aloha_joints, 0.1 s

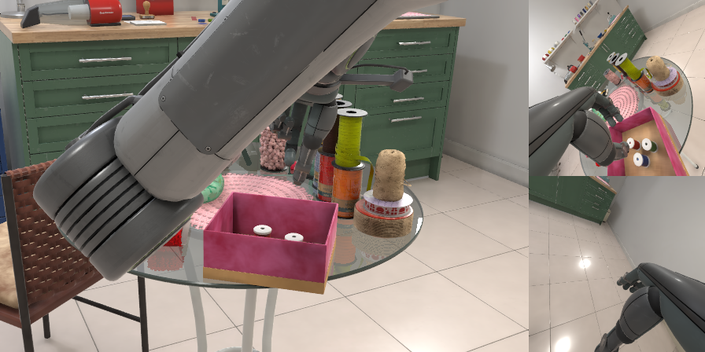R joints 27 46 96 42 -83 12, 687 -495 253, 0 0 -100, 100 0 0, 114, tips 18 -13 147, 25 124 148, 5 125 149, -15 125 145, -33 123 122. L joints -3 44 127 14 -86 36, 491 509 163, 3 19 -98, -94 -32 -10, 40, tips 18 -27 148, 28 -85 149, 8 -84 149, -12 -48 78, -25 -46 71. Torso joints 811. Camera -328 319 452, 90 27 -35, 29 -96 3
[-0.053, 0.761, 2.223, 0.236, -1.509, 0.623, 0.35, 0.018, -0.027, 0.148, 0.028, -0.085, 0.149, 0.008, -0.084, 0.149, -0.012, -0.048, 0.078, -0.025, -0.046, 0.071, 0.474, 0.805, 1.672, 0.736, -1.457, 0.207, 1.00, 0.018, -0.013, 0.147, 0.025, 0.124, 0.148, 0.005, 0.125, 0.149, -0.015, 0.125, 0.145, -0.033, 0.123, 0.122, 0.811]

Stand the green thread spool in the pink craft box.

[-0.039, 0.785, 2.241, 0.261, -1.539, 0.640, 0.35, 0.018, -0.027, 0.148, 0.028, -0.084, 0.149, 0.007, -0.084, 0.149, -0.012, -0.048, 0.079, -0.025, -0.046, 0.070, 0.474, 0.805, 1.673, 0.736, -1.457, 0.207, 1.00, 0.018, -0.013, 0.147, 0.025, 0.124, 0.148, 0.005, 0.125, 0.149, -0.015, 0.125, 0.145, -0.033, 0.123, 0.122, 0.811]
